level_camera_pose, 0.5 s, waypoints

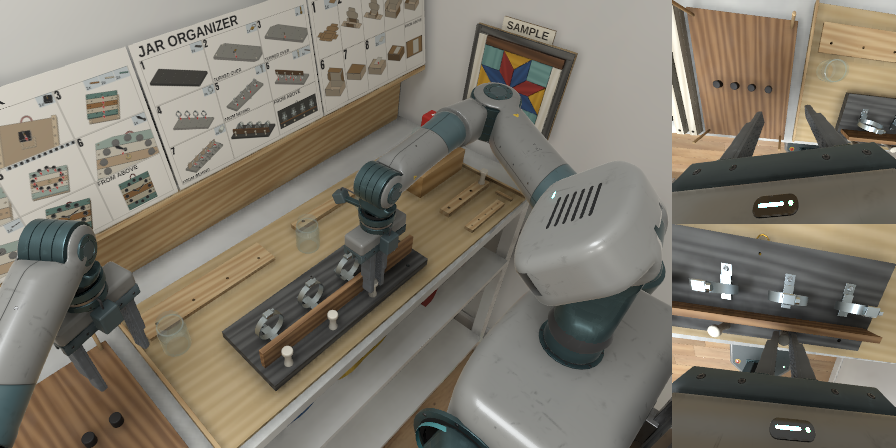R 78 808 688, 1 100 -1, 71 0 70, 19. L -346 702 433, 0 100 0, 51 0 86, 77. Base. Camera 887, 0 68 73, 100 0 0
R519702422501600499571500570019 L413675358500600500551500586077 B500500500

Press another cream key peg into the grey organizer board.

R519702422502600498571501570042 L413676358
